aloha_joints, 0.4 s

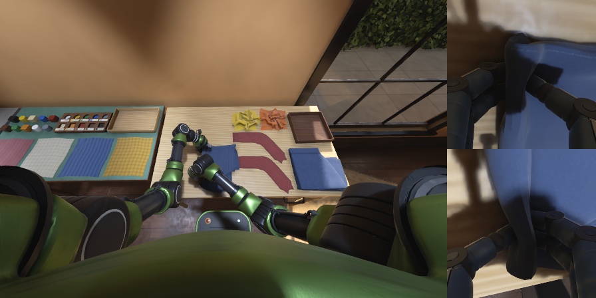R joints -48 5 87 20 -69 134, 365 123 823, 3 -17 -98, 0 -99 17, 3, tips 0 -9 141, 12 11 144, -12 12 144. L joints 1 15 71 49 -87 86, 551 122 821, 0 -16 -99, 0 -99 16, 3, tips 0 8 142, 12 -11 144, -12 -11 144. Torso joints 708. Base. Head 0 62. Camera 97 1 1694, 47 0 -88, 0 -100 0
[0.011, 0.255, 1.236, 0.857, -1.526, 1.503, 0.02, 0.000, 0.008, 0.142, 0.012, -0.011, 0.144, -0.012, -0.011, 0.144, -0.846, 0.093, 1.517, 0.341, -1.202, 2.346, 0.03, 0.000, -0.009, 0.141, 0.012, 0.011, 0.144, -0.012, 0.012, 0.144, 0.708, 0.000, 0.000, 0.000, -0.002, 1.082]

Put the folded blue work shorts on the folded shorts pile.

[0.006, 0.256, 1.232, 0.858, -1.521, 1.504, 0.00, 0.000, -0.013, 0.128, 0.012, 0.009, 0.135, -0.012, 0.007, 0.135, -0.842, 0.085, 1.523, 0.344, -1.203, 2.341, 0.00, 0.000, 0.012, 0.129, 0.012, -0.008, 0.135, -0.012, -0.009, 0.135, 0.708, 0.000, 0.000, 0.000, -0.001, 1.082]
